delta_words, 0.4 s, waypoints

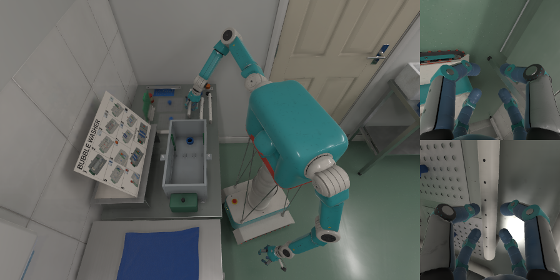R -145 1039 1043, -38 93 -1, 65 26 -72, 41, tips 0 -27 123, 27 0 123, 0 27 123, -27 0 123. L 306 1469 211, -48 88 -1, -28 -16 -95, 40, tips 0 27 123, 26 0 123, 0 -26 123, -26 0 123. Base. Camera 1883, -1 81 59, 100 1 0

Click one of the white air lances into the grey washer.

R up 1 away 1 cw 1 tipright 1 close 24t500512500i488500500m500487500r513500500 L right 0 close 1t500500499i500500500m500500500r500500500 B500500500
